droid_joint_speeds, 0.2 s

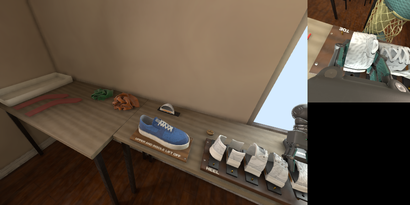R joints 152 49 -6 104 -35 -90 21, 483 -531 65, -67 23 -71, 33 94 0, 52. Torso joints 516. Camera 139 9 565, 83 9 -55, 11 -99 0

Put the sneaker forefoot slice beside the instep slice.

[-0.05, 0.03, 0.01, -0.03, 0.03, 0.02, -0.01, 0.62, 0.000]
